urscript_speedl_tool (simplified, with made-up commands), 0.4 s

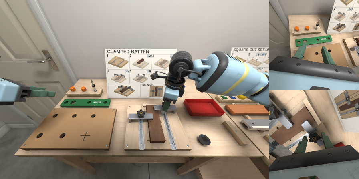R 152 336 286, 0 100 1, 36 -1 93, 49. L -346 232 262, 26 70 66, 93 0 -37, 52. Base. Head 0 40. Camera 420, 0 64 77, 100 0 0

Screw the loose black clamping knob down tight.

right: speedl(in_tool([-0.001, 0.001, 0.000, 0.01, 0.00, -2.00]), a=5)
right: rq_move(142)
left: speedl(in_tool([0.000, 0.000, 0.000, 0.00, 0.00, 0.00]), a=5)
left: rq_move(134)
set_base([0.000, 0.000, 0.000])
set_head([0.00, 0.00])
